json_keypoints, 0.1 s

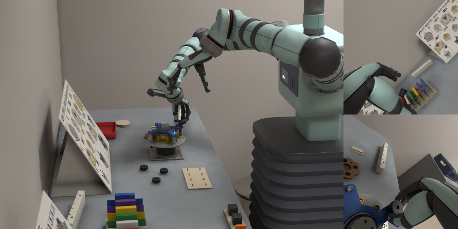R 392 -280 119, 0 0 -100, -66 -75 0, 24, tips 13 20 104, 18 57 105, 3 57 105. L 436 240 405, 0 0 -100, -100 0 0, 81, tips 13 10 103, 18 -89 104, 3 -90 105. Base. Camera 646 1688 859, -11 -94 -34, -99 11 0
{"right": {"points": [392.5, -279.5, 238.9, 407.1, -263.2, 118.8, 377.8, -296.6, 118.9], "thumb": [12.8, 20.3, 104.4], "index": [18.1, 57.5, 105.2], "middle": [3.5, 57.3, 105.0]}, "left": {"points": [436.2, 239.9, 524.5, 386.2, 239.7, 404.4, 486.8, 239.8, 404.6], "thumb": [12.7, 10.3, 103.3], "index": [17.8, -89.0, 104.3], "middle": [3.4, -89.5, 105.2]}, "base": [0.0, 0.0, 0.000]}

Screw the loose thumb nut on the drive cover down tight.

{"right": {"points": [392.8, -279.1, 239.4, 402.6, -271.5, 119.4, 382.5, -287.6, 119.5], "thumb": [15.8, 47.3, 94.4], "index": [17.1, 40.5, 99.2], "middle": [3.5, 49.3, 102.0]}, "left": {"points": [436.6, 239.7, 524.3, 386.6, 239.6, 404.2, 487.2, 239.7, 404.5]}}
